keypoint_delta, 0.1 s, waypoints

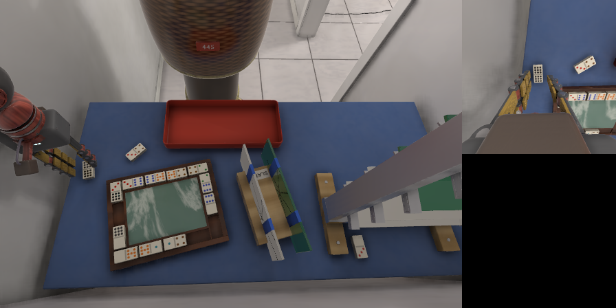R -343 560 223, 0 100 -1, 97 0 26, 39. Base. Camera 1374, 3 91 41, 100 -4 0

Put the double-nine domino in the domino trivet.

R498505502500500501500500500 B499500500
